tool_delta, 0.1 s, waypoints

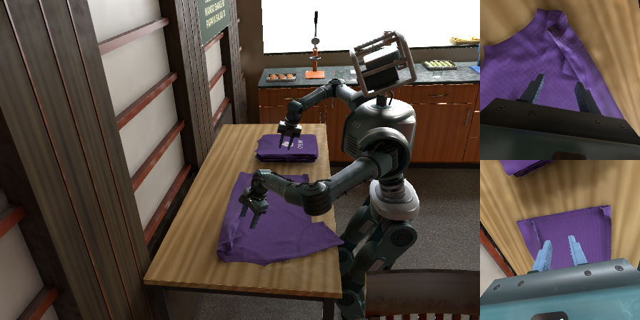R 164 827 1702, -26 97 4, 96 26 -14, 33. L -35 905 1217, -33 94 5, -50 -22 84, 61. Base. Camera 1811, -3 46 89, 100 7 0

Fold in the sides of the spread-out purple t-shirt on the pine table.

R501500501 L498503513499501523500 B500500500
